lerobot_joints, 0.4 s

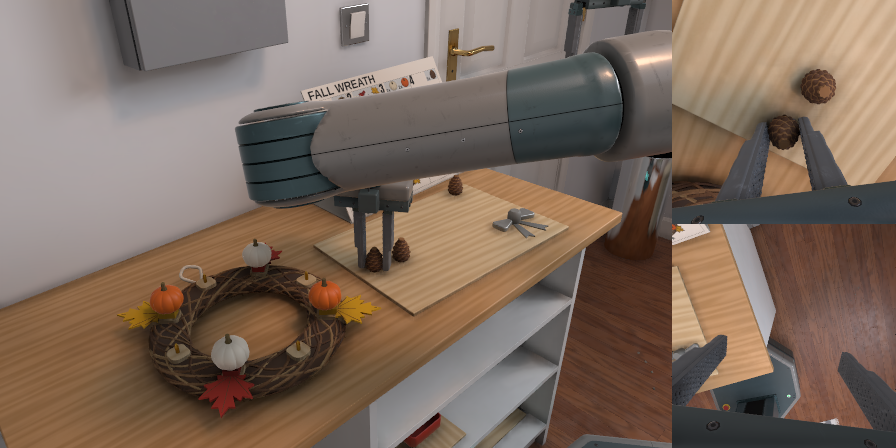R joints 99 55 -81 118 -78 102 -96, 512 -289 280, -1 0 -100, -34 -94 0, 128. L joints 78 60 -97 116 77 -77 7, 510 331 27, 0 0 -100, -78 -63 0, 34. Torso joints 685. Base. Camera -156 850 576, 73 -48 -49, -57 -82 -5
{"right_j1.pos": 98.6, "right_j2.pos": 54.8, "right_j3.pos": -81.1, "right_j4.pos": 117.8, "right_j5.pos": -77.9, "right_j6.pos": 101.8, "right_j7.pos": -95.5, "right_grip.pos": 100, "left_j1.pos": 78.4, "left_j2.pos": 59.7, "left_j3.pos": -97.0, "left_j4.pos": 116.4, "left_j5.pos": 76.9, "left_j6.pos": -77.4, "left_j7.pos": 7.5, "left_grip.pos": 27, "t1.pos": 685.2, "forward.pos": 0.0, "left.pos": 0.0, "turn_left.pos": 0.0}

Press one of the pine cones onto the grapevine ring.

{"right_j1.pos": 98.6, "right_j2.pos": 54.8, "right_j3.pos": -81.1, "right_j4.pos": 117.8, "right_j5.pos": -77.9, "right_j6.pos": 101.8, "right_j7.pos": -95.5, "right_grip.pos": 100, "left_j1.pos": 82.1, "left_j2.pos": 62.0, "left_j3.pos": -94.7, "left_j4.pos": 117.7, "left_j5.pos": 81.2, "left_j6.pos": -81.3, "left_j7.pos": 5.5, "left_grip.pos": 14, "t1.pos": 685.3, "forward.pos": 0.0, "left.pos": -0.1, "turn_left.pos": 0.0}
